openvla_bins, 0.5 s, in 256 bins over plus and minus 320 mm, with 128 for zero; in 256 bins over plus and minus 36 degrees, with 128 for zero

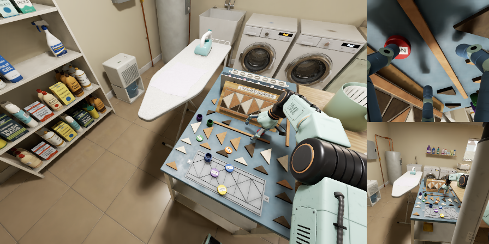R 394 47 779, -16 52 84, -99 -5 -15, 93, tips 0 -55 146, 47 27 146, -47 27 146. Base. Camera 665, 0 -64 -77

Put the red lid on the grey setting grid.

139 135 123 128 128 128 171 128 128 128 128 128 128 128 128 128 128 128 128
